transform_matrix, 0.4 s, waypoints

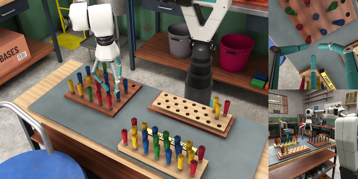R 626 -167 988, -1 1 -100, -43 90 1, 29, tips 0 -21 199, 18 11 199, -18 11 199. Base. Camera 1303 336 1659, -66 -40 -63, -47 88 -6
matrix: -0.901 -0.434 -0.008 0.626 -0.434 0.901 0.010 -0.167 0.003 0.012 -1.000 0.988; gripper: 0.029; thumb: 0.000 -0.021 0.199; index: 0.018 0.011 0.199; middle: -0.018 0.011 0.199
base: 0.000 0.000 0.000

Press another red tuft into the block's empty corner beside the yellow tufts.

matrix: -0.901 -0.434 0.002 0.632 -0.434 0.901 -0.002 -0.188 -0.001 -0.003 -1.000 0.969; gripper: 0.030
